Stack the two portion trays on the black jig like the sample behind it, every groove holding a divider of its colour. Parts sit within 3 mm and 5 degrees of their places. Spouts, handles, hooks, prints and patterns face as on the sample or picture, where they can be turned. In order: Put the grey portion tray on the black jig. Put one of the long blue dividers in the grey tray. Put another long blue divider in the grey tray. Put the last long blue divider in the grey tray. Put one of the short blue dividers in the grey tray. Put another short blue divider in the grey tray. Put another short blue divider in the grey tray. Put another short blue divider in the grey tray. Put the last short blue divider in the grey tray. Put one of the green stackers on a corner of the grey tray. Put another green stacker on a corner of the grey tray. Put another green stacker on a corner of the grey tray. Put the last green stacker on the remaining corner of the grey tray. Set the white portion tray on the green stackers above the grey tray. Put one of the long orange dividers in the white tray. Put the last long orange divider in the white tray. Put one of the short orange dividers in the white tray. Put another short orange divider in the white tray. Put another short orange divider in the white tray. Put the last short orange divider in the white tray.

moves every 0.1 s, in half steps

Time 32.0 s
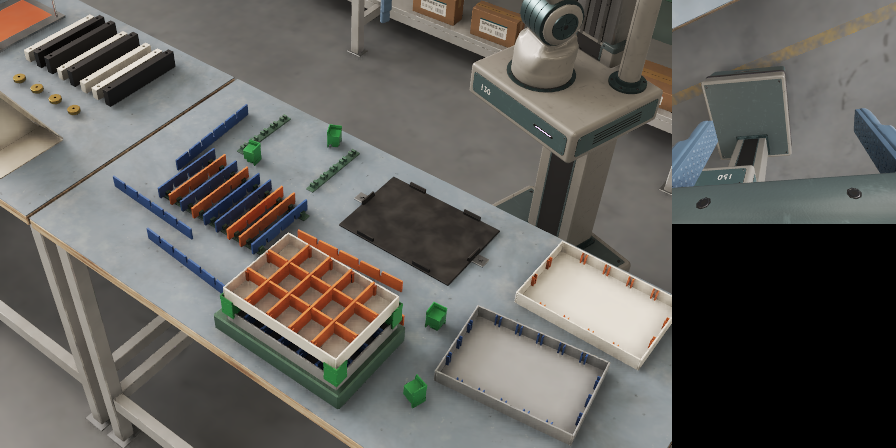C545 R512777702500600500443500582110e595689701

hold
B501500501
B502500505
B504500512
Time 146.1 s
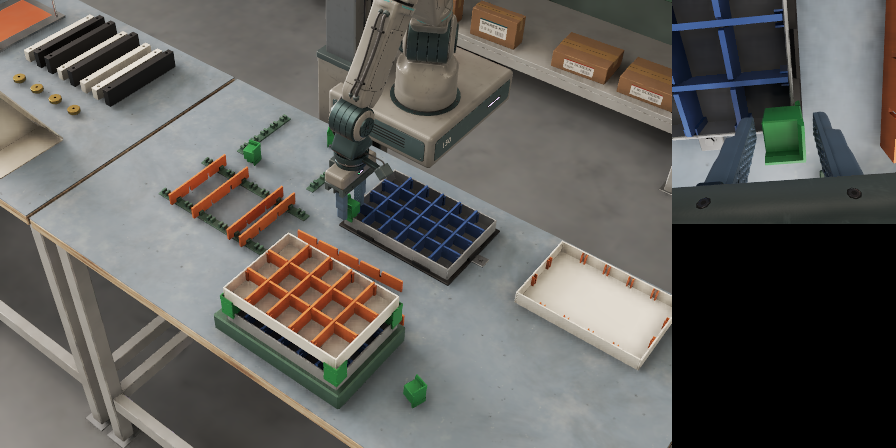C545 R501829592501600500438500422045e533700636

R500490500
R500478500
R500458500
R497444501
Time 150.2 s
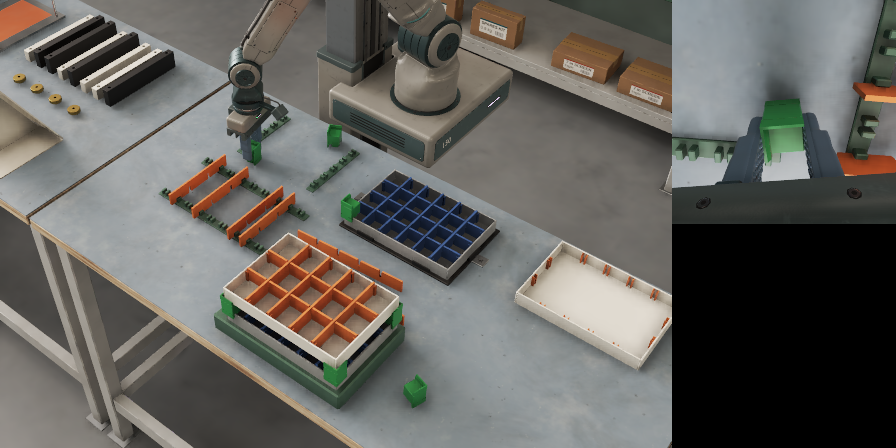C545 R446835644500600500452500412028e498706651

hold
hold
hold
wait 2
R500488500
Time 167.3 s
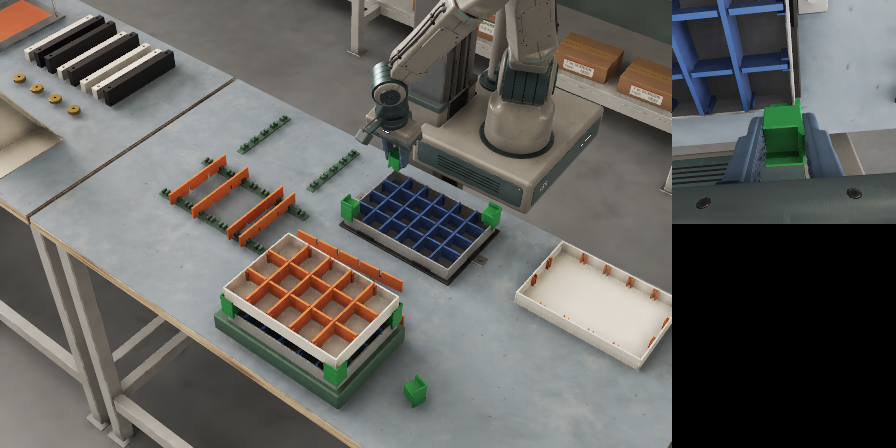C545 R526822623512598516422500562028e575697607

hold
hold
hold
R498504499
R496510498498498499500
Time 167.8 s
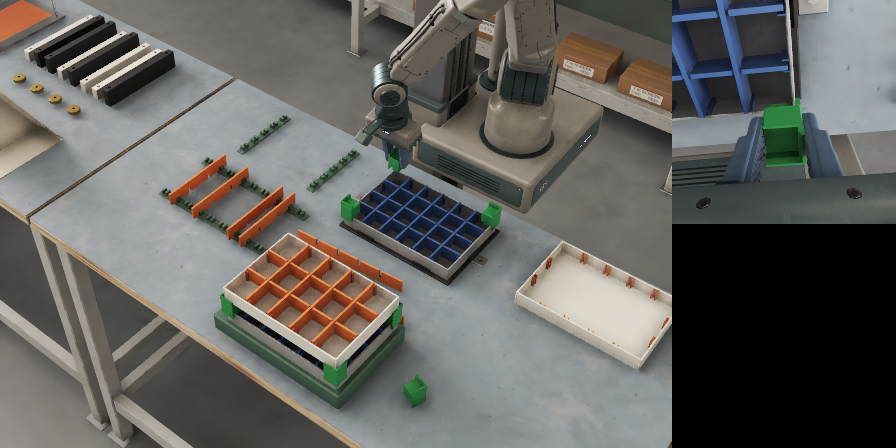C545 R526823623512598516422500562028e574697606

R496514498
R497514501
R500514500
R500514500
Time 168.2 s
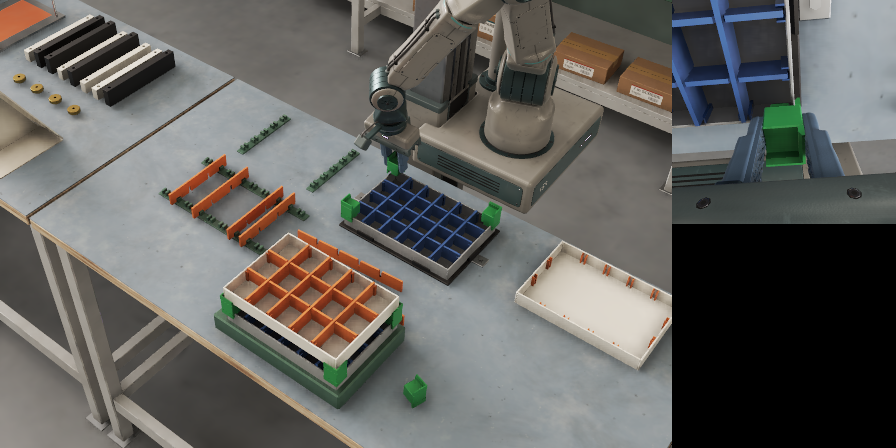C545 R526826622513598515421500562028e571698605

R500512500
R501512503
R501510503
R501506503
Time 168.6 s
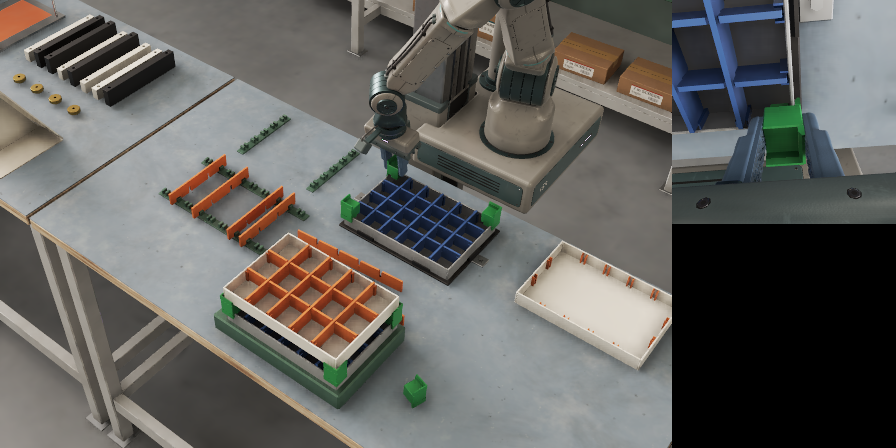C545 R526828623513598515421500562028e569700603

R500502500
hold
hold
R500500500500500500517
hold
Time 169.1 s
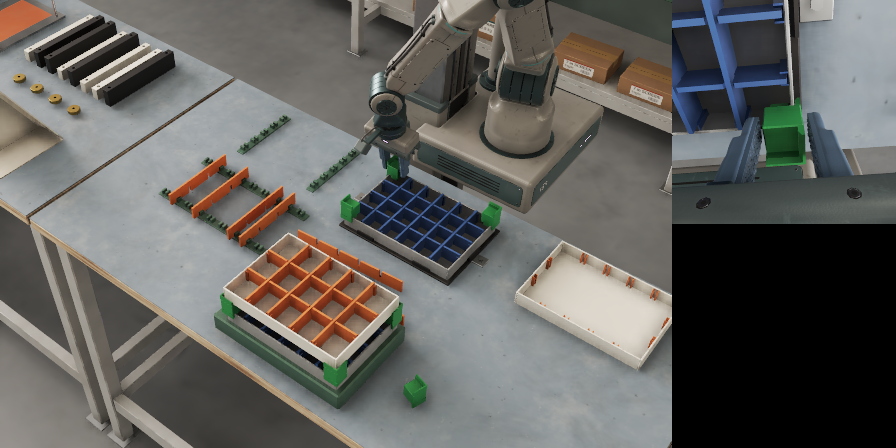C545 R526828623513598515421501562036e569700603

hold
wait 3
R500490500
R500476500
R501456498
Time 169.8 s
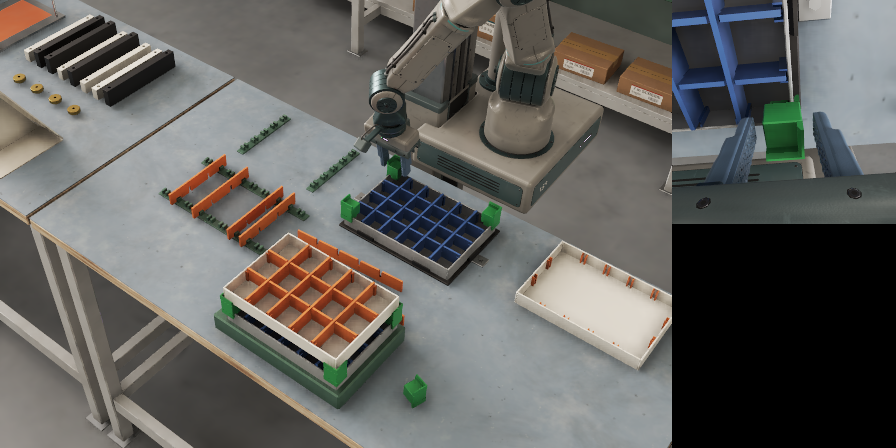C545 R526826623513598515421501562045e571699605

R503440495
R509444478500494500500
R515460458498490499500
R522480431496482498500
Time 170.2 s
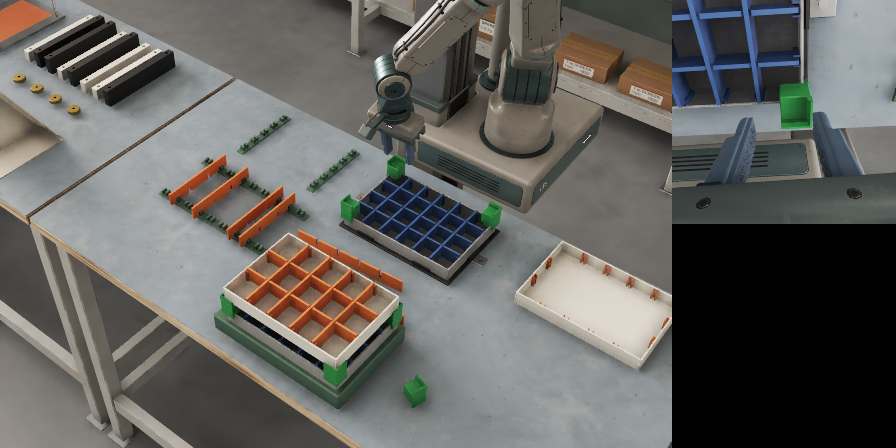C545 R527815618512598515419501559045e580693612

R529494409494478499500
R532502395494474499500
R530502389494472499500e525508473
R527502388494472499500e522512466
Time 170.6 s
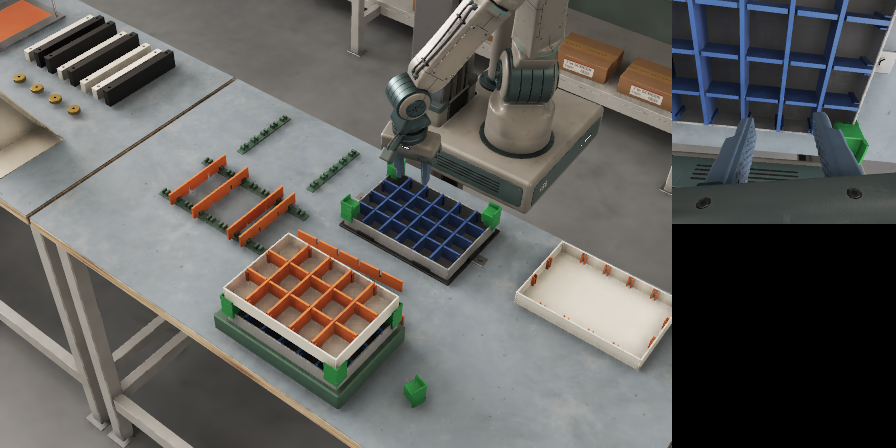C545 R534815598510599514410503543045e586694610

R525502387492470498500e518514464
R520502387492470498500
R517504385493472501500
R513502383493472501500
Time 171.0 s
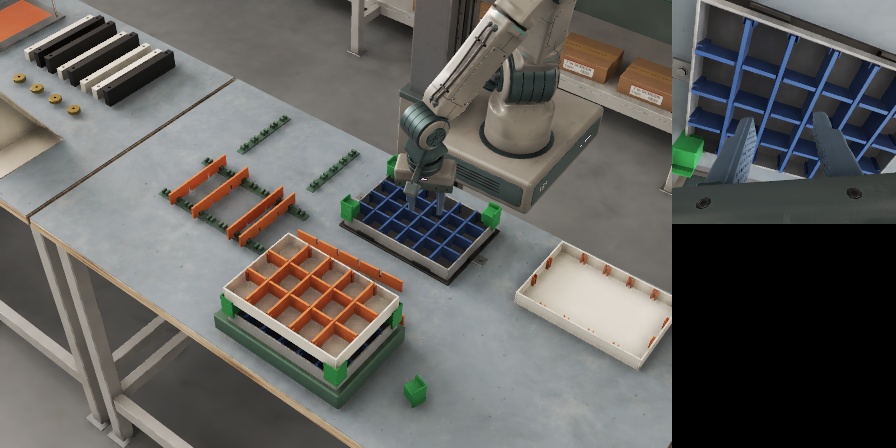C545 R538815578509599511404506526045e589697602

R509502383493470501500
R503502385493470501500
R501502386494470499500
R497502384494470499500
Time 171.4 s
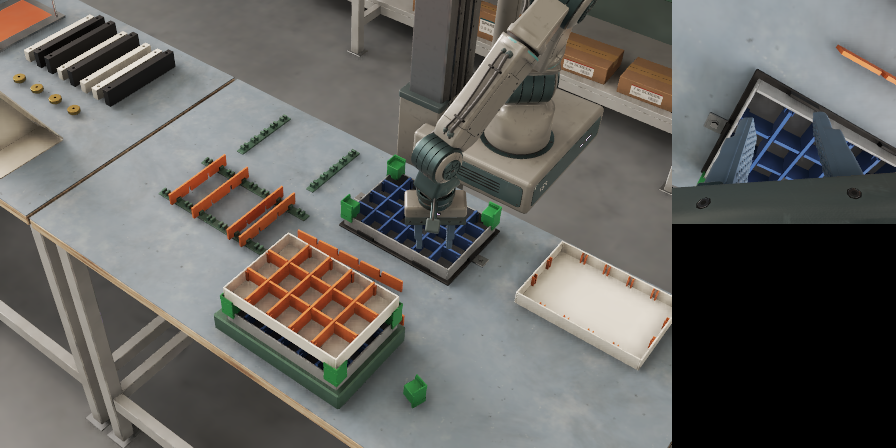C545 R541816551506599508400506502045e590704591

R493502384493472501500
R490502384495472502500
R485502384495470502500
R480502386495470502500
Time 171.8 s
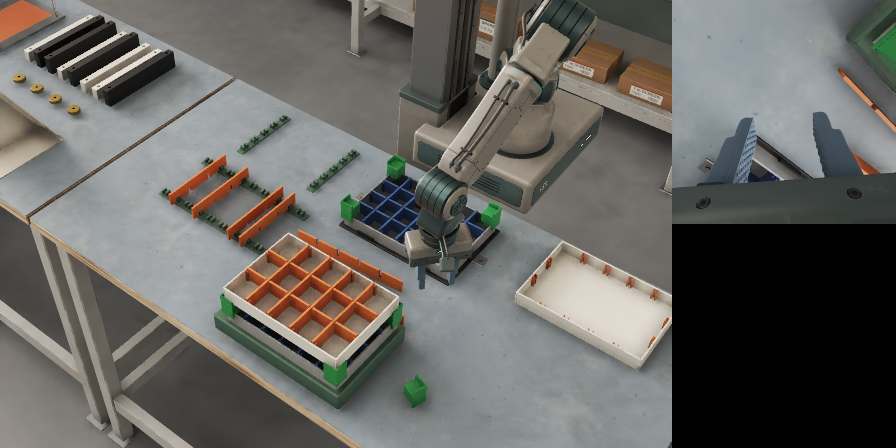C545 R539816526504600506402505481045e587713580

R477502387495472502500
R475502388494472503500e474568446
R471502386494472503500e467576447
R469502390495472502500e457586448
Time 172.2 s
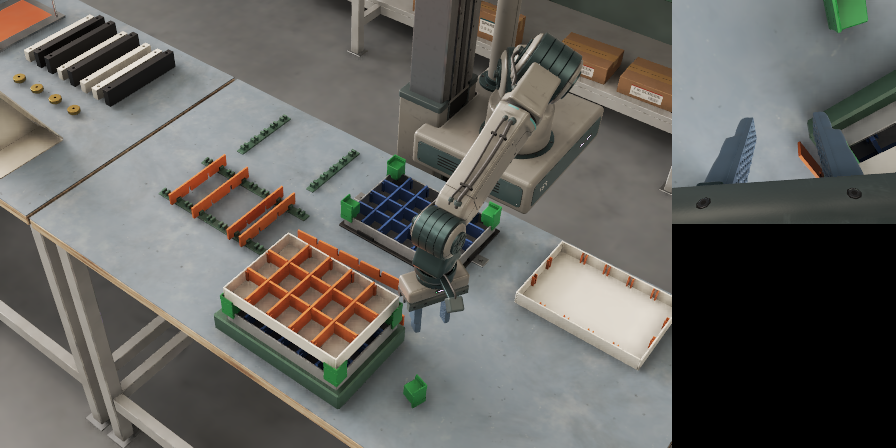C545 R535817503502600503408503461045e581727568

R466504397495472502500
R469510412496478503500
R476518433496484503500
R484526460497490501500
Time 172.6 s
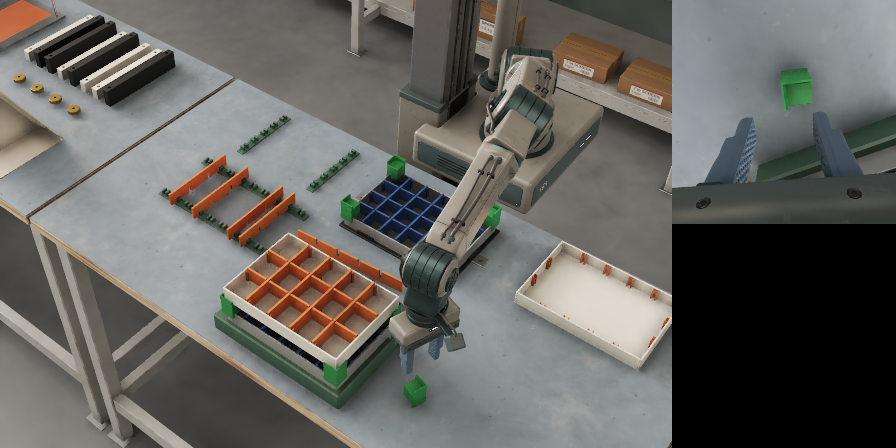C545 R530818486501600502415502447045e571747560

R493528483497494501500
R498520495
R501512498
hold
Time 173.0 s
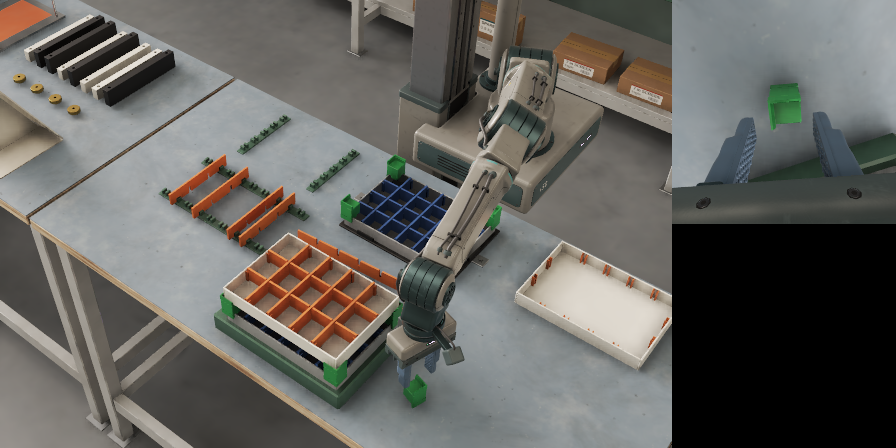C545 R528823482500600501417501444045e569752559

hold
hold
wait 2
R500506500
R498514499
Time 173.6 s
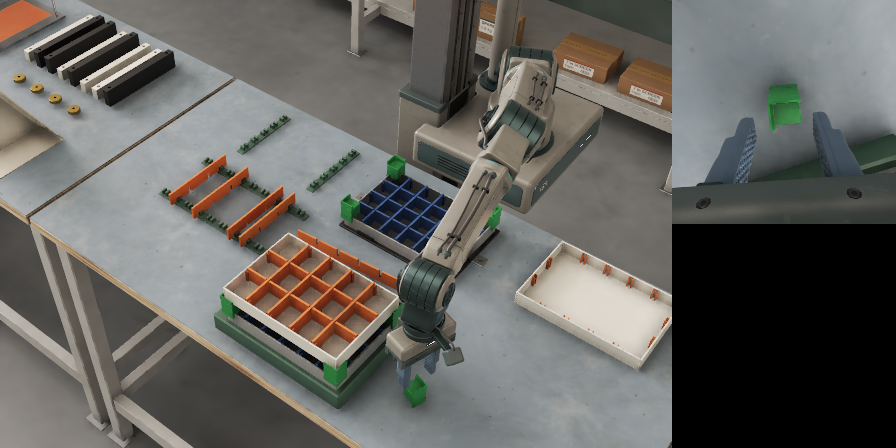C545 R528824482500600500417500444045e569752559

R498526499
R498534499
R500540500
R500538500
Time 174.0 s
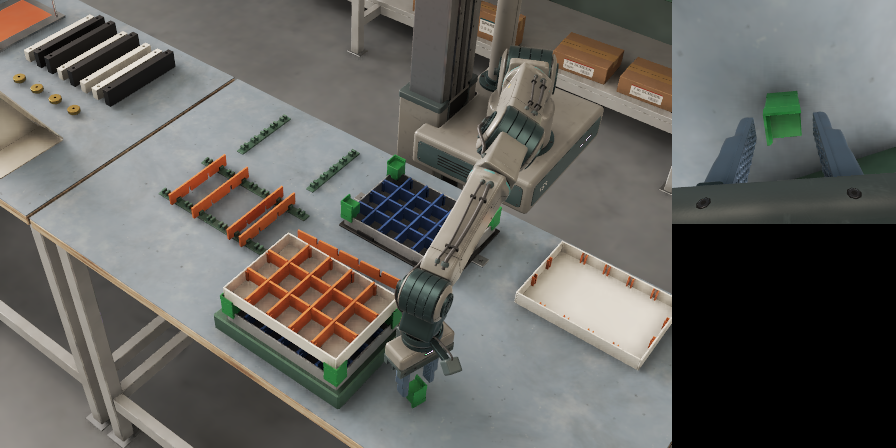C545 R528830482500600500417501444045e568755558

R502530501
R502520501
R500510500
hold
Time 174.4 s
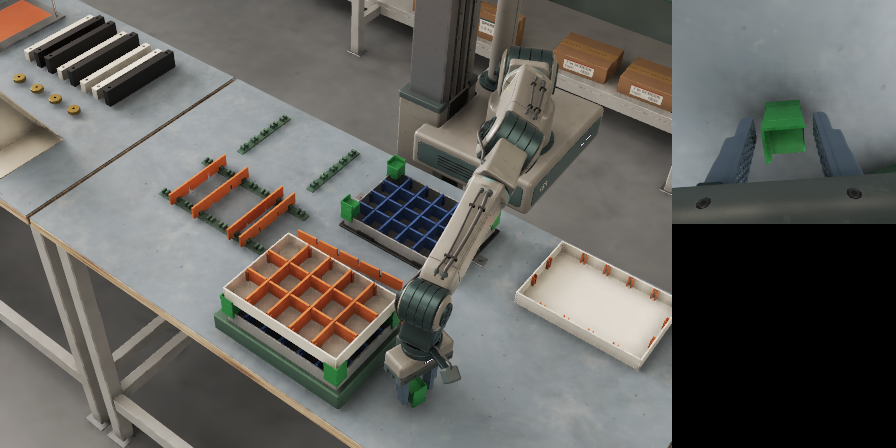C545 R528835482500600500417500444045e568756557

R500500500
R502500501500500500460
R502500501500500500460
R500498500500500500472
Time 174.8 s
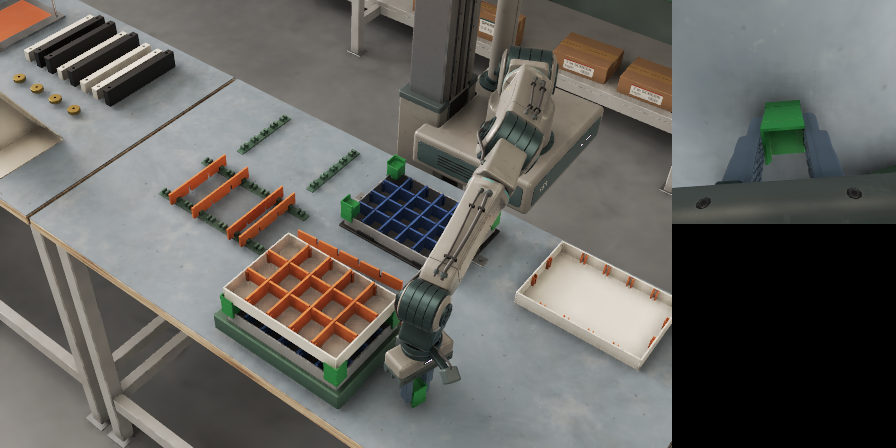C545 R528835482500600500417501444028e569756557

hold
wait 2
R500490500
R501476503
R503458508500504500500
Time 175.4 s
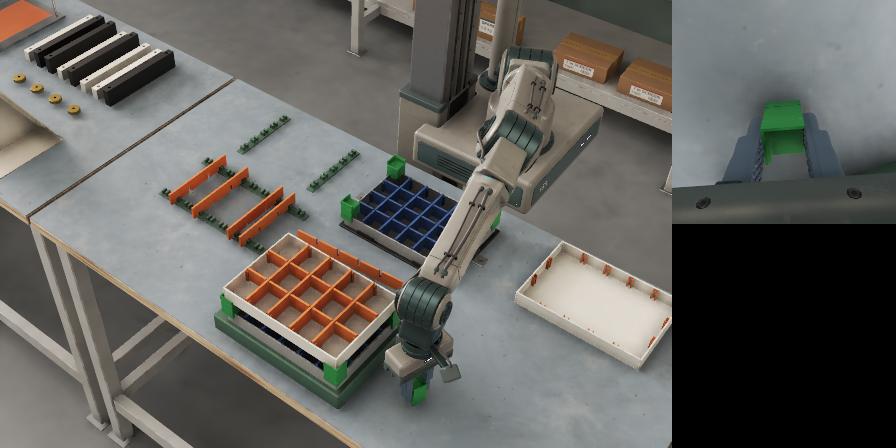C545 R528834482500600500417501444028e569755557

R506448519500508500500
R511454540500520500500
R518468561500530500500
R521482576500538500500
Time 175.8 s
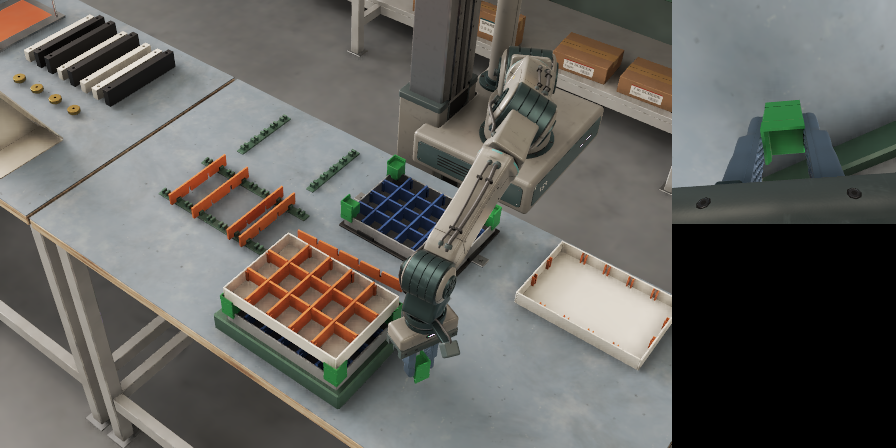C545 R530825489500600500410500456028e574741561

R523486582500540500500e553422532
R522490583500540500500
R525490583502540501500
R523490582503540499500
